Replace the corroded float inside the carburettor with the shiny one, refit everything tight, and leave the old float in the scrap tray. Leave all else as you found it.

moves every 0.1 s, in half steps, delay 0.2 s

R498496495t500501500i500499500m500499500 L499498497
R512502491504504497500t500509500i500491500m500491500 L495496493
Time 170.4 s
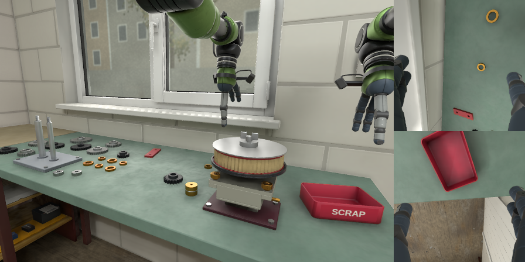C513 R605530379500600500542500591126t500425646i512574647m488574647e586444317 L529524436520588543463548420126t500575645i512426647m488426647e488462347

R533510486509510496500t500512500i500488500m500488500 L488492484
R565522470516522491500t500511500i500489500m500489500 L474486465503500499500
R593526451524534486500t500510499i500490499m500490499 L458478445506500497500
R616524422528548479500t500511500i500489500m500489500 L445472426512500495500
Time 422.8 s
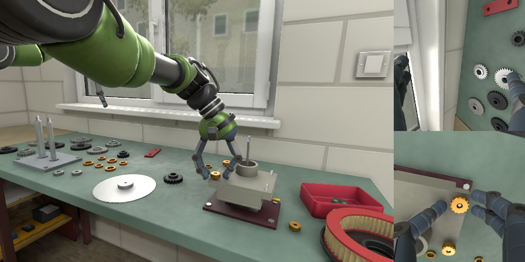C513 R513557377500600500400500508032t500474645i512524647m488523646e463484301 L413511481528572563468569435126t500575645i512426647m488426647e375485380

hold
hold
hold
hold
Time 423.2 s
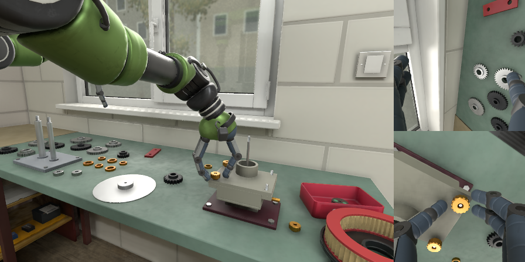C513 R513557377500600500401500486032t500475646i512524647m488524647e460482297 L413511481528572563468569435126t500575645i512426647m488426647e376485380

R499498497t500506500i500495500m500494500
hold
Rt500506500i500495500
R498500499t500506500i500495500m500494500
Rt500506500i500495500m500494500
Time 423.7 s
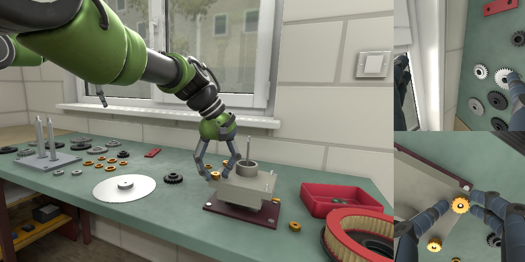C513 R513557376500600500401500486023t500480646i512520647m488520647e460482297 L413511481528572563468569435126t500575645i512426647m488426647e376485380

Rt500501500i500495500m500494500
Ri500498500m500499499
Rt500514494i500491496m500490496
Rt500526487i500483492m500482491
Rt500534480i500476488m500475488
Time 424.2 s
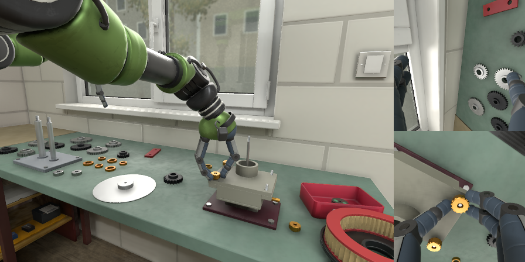C513 R513557377500600500401500486017t500482646i512516647m488516647e460482297 L413511481528572563468569435126t500575645i512426647m488426647e376485380

Rt500532481i500477489
R497498496500504500500t500531482
R498498499500524500500t500530483m500478490
R497498501500550500500i500476489
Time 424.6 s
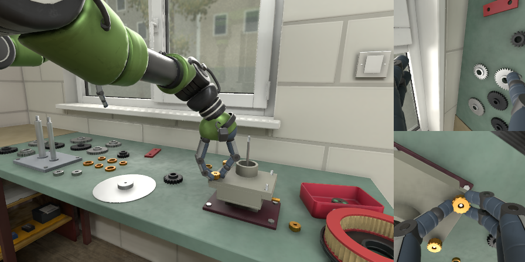C513 R513557377500600500401500487012t500485644i512515646m488513646e460482297 L413511481528572563468569435126t500575645i512426647m488426647e376485380

R499498502500570500500
R499498502500580500500
R500498500500582500500
R501498503500578500500
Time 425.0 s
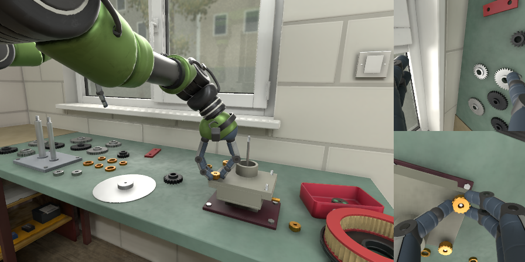C513 R513557376500600500402500518012t500485644i512514646m488514646e463484302 L413511481528572563468569435126t500575645i512426647m488426647e376485380

R502498505500558500500i500480490m500474488
hold
Ri500484492m500471487
hold
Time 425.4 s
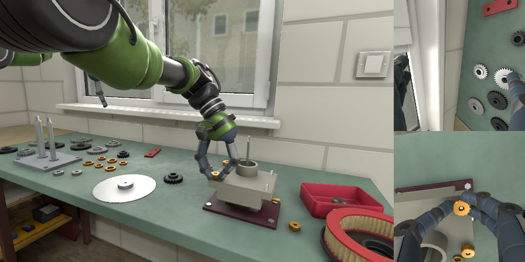C513 R512557375499600500413500549011t500485644i512510645m488517647e465485306 L413511481528572563468569435126t500575645i512426647m488426647e376485380

hold
R504500509t500523488i500490495m500477490
Rt500508497i500496499m500492498
Rt500499500i500501500m500501500
Rt500498500i500502500m500502500
Rt500497500i500503500m500503500
R504496509t500497500i500503499m500504500
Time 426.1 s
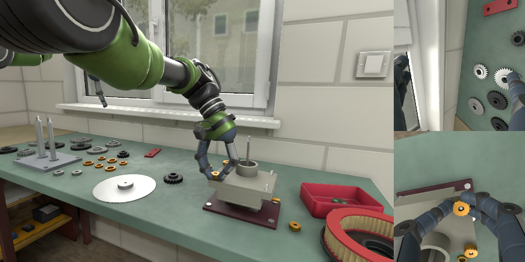C513 R512557375499600500415499552013t500484645i512510645m488518647e465485307 L413511481528572563468569435126t500575645i512426647m488426647e376485380

R503484506t500491500i500511500m500508500
R501466503t500489500i500513500m500506500
R500436500t500493501i500513501
R500414500500494500500i500506501
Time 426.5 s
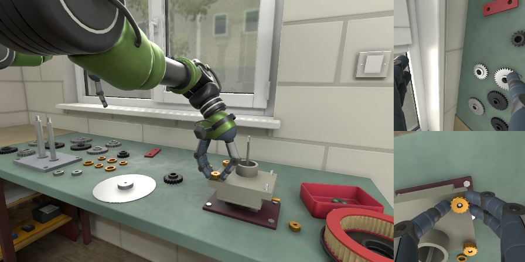C513 R513556377500600500415500552028t500477645i512519645m488524647e466485308 L413512482528572563468569435126t500575645i512426647m488426647e376485380

R507410513500474500500i500501501
R513424526500450500500t500501500
R521448541500428500500i500498500
R526468549501416498500
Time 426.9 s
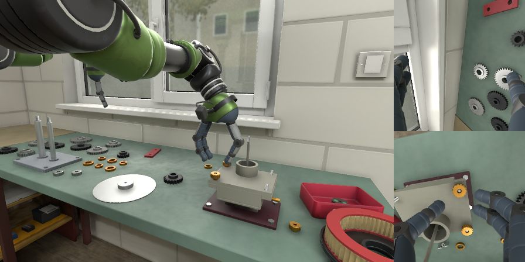C513 R514543378500600500411500546038t500472646i512528647m488526647e465485306 L413511481528572563468569435126t500575645i512426647m488426647e376485380

R527484554501410498500
R527496554501406498500
R526508553501406498500
R525522550503408499500
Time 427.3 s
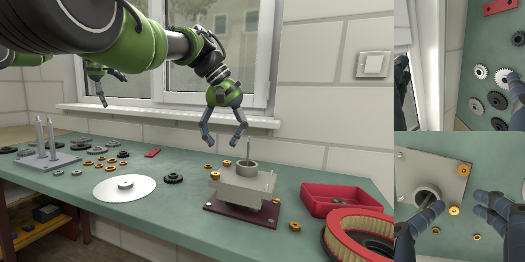C513 R517538385499600500400499507037t500472646i512527647m488526647e465485307 L413511481528572563468569435126t500575645i512426647m488426647e376485380

R523546545503418499500
R520566538503432499500
R513568526503454499500
R507556513501474498500
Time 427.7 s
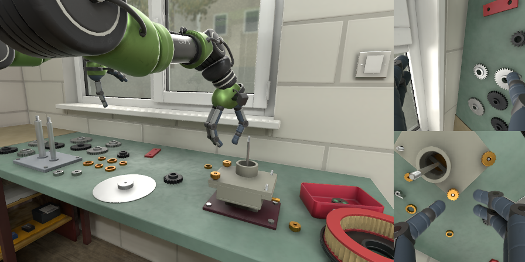C513 R521541394499600500410499456037t500472646i512527647m488526647e465485310 L413511481528572563468569435126t500575645i512426647m488426647e375485380

R501534503
hold
hold
hold
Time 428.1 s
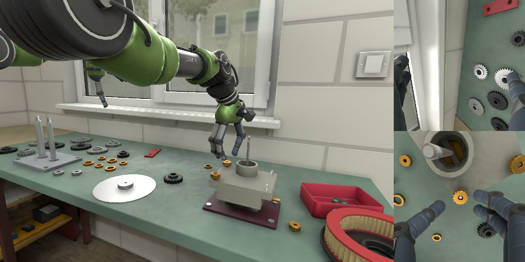C513 R523551398500600500421500438037t500472646i512527647m488526647e466486312 L413511481528572563468569435126t500575645i512426647m488426647e375485380

hold
R501514498502500501500t500504500i500496500m500495500
R501526498t500505500i500495500
R501530498t500505500m500495500
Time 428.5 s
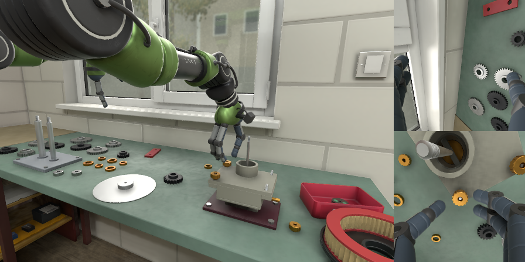C513 R523552398500600500422500438037t500472646i512526647m488526647e466486312 L413511481528572563468569435126t500575645i512426647m488426647e375485380

R498524499t500505500i500495500m500495500
R498514499t500505500i500495500m500495500
Rt500505500i500495500m500495500
Rt500505500i500495500m500495500
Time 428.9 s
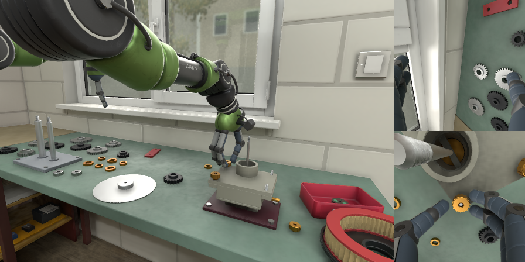C513 R523557398500600501422500438025t500478646i512521647m488520647e466486313 L413511481528572563468569435126t500575645i512426647m488426647e375485380

Rt500505500i500495500m500495500
Rt500501500i500495500m500499500
Rt500507497i500495498m500495498
Rt500519491i500487494m500485494
Rt500529484i500479490m500477489
Rt500531482i500477488m500476488
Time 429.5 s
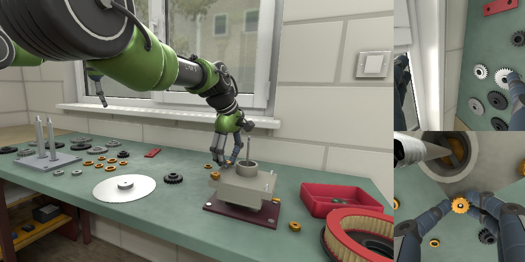C513 R523557398500600501422500438016t500483646i512516647m488516647e466486313 L413511481528572563468569435126t500575645i512426647m488426647e375485380

R499498497500504500500i500477489
R498498499500522500500t500529484i500476489m500477489
R497498501500544500500
R497498501500560500500
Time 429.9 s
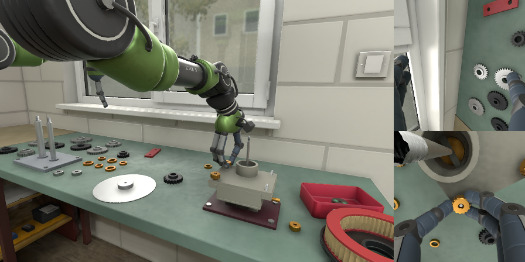C513 R523557398500600500421500438012t500485644i512515646m488514646e466486313 L413511482528572563468569435126t500575645i512426647m488426647e375485380

R497498501500568500500
R499498502500572500500
R498498504500572500500
R498498504501572498500i500480490
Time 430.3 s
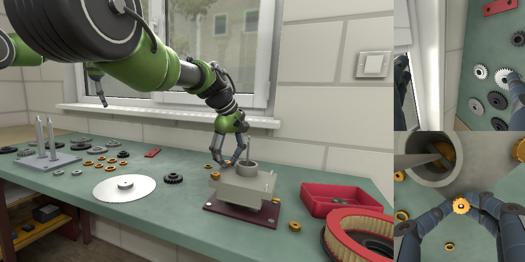C513 R523557398499600500407499462012t500485644i512514646m488514646e468486315 L413511481528572563468569435126t500575645i512426647m488426647e376485380

R499498506501570498500
R499498506501552498500m500474488
hold
Ri500484493m500471487
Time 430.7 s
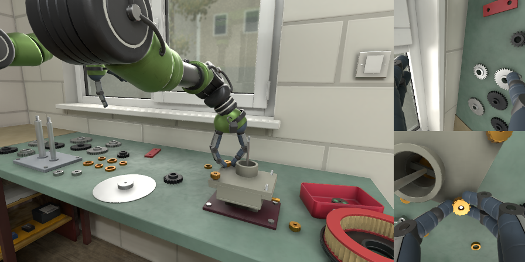C513 R523557397500600500400500501012t500485644i512512645m488516646e471486320 L413511481528572563468569435126t500575645i512426647m488426647e376485380

hold
hold
Rt500522489i500489495m500478491
R500500512t500508497i500496498m500492498
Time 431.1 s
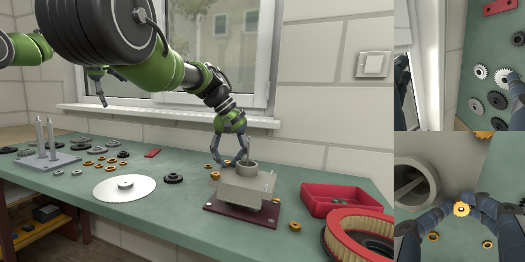C513 R523557396500600500401500513011t500485644i512509645m488517647e471486322 L413511481528572563468569435126t500575645i512426647m488426647e376485380

Rt500499500i500501500m500501500
R500498512t500498500i500502500m500502500
Rt500497500i500502500m500503500
R500494509t500497500i500502499m500504500
R500482504t500491501i500511500m500507500
R501468503t500489501i500512500
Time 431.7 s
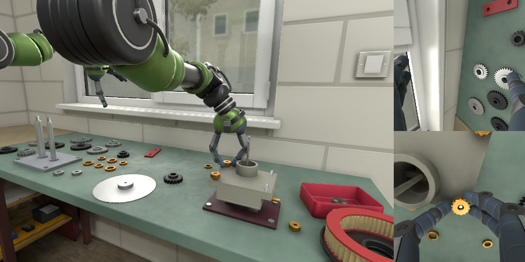C513 R523557397500600500401500514019t500481644i512515646m488520647e472486322 L413511481528572563468569435126t500575645i512426647m488426647e376485380

R502450501502506501500t500493501i500512500
R501442503500516500500i500505500
R507456513500538500500i500501500
R512478523500562500500
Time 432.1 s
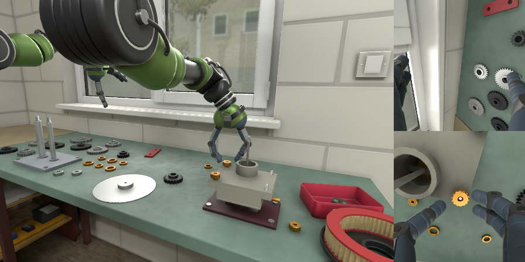C513 R523553399500600500401500514037t500472645i512526646m488526647e472486322 L413512482528572563468569435126t500575645i512426647m488426647e375485380

R517502532499582502500i500498501
R519514536499590502500
R521518537500594500500
R522520535503594499500
